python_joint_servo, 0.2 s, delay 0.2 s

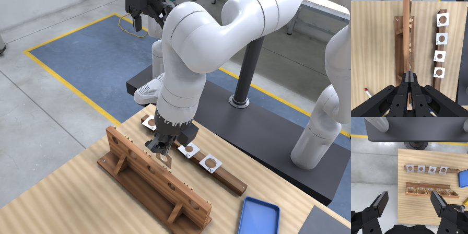R joints 30 7 -5 71 1 102 145, 354 -128 350, 0 0 -100, 0 100 0, 85. L joints 29 28 7 69 -14 80 73, 521 54 203, -1 -18 -98, -100 6 0, 0. Camera 831 300 719, -56 -40 -73, -61 79 4
right.servo_j([0.531, 0.120, -0.082, 1.239, 0.011, 1.783, 2.530])
right.gripper.move(0.085)
left.servo_j([0.508, 0.497, 0.124, 1.198, -0.238, 1.391, 1.268])
left.gripper.move(0.000)

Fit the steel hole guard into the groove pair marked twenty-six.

left.servo_j([0.614, 0.568, 0.120, 1.091, -0.312, 1.374, 1.162])
